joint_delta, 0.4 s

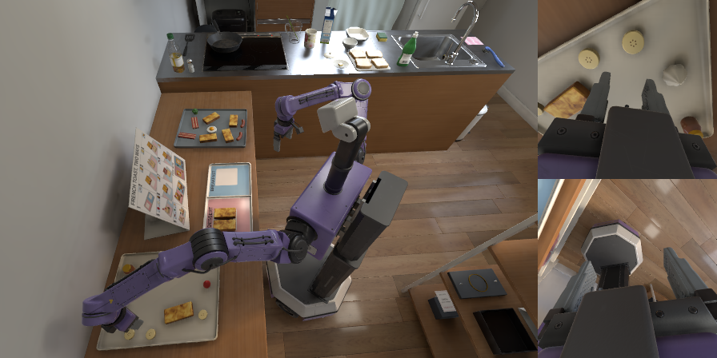R joints 151 53 54 123 -20 -105 91, 378 -191 183, 0 0 -100, 0 -100 0, 94. L joints 141 38 -46 62 30 -79 58, 386 709 69, 0 -1 -100, 100 8 0, 45. Torso joints 574. Base. Camera -46 565 1044, 33 -50 -80, -82 -57 2

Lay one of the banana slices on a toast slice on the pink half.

R500500499500500499500500 L406583540368518478532500 B500500500
